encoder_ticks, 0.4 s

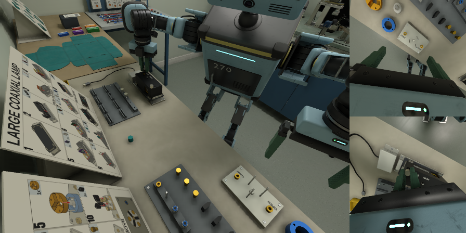R joints 140 81 -89 134 -75 101 39, 354 -350 939, 0 0 -100, -26 97 0, 13. L joints 145 32 -93 64 103 -106 33, 618 273 1048, 0 0 -100, 0 -100 0, 110. Torso joints 324. Base. Camera 912 133 1349, -63 -34 -70, -52 85 6
3636,2973,1039,3573,1190,3197,2496,13,3692,2418,988,2772,3217,842,2418,110,324,0,0,2048

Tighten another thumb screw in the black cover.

3650,2972,1022,3575,1190,3198,3104,0,3692,2417,988,2772,3217,843,2418,110,325,0,0,2048
